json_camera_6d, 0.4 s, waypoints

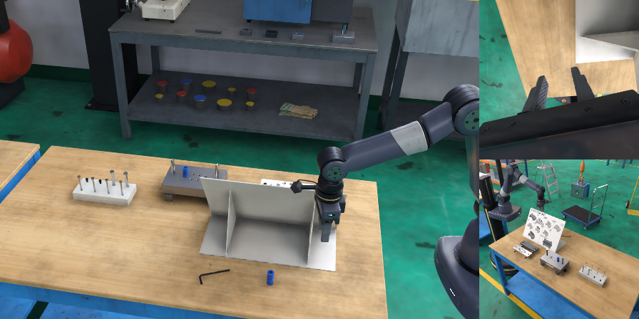R 228 197 1410, -1 83 56, -4 -56 83, 40. Base. Camera 1969, 2 -83 -56
{"arm": {"position": [0.228, 0.197, 1.410], "rotation": [-0.999, 0.016, -0.039, -0.041, -0.562, 0.826], "gripper": 0.040}, "base": [0.000, 0.000, 0.000]}

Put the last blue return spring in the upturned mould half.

{"arm": {"position": [0.121, 0.218, 1.424], "rotation": [-1.000, -0.004, -0.022, -0.016, -0.556, 0.831], "gripper": 0.040}, "base": [0.000, 0.000, 0.000]}
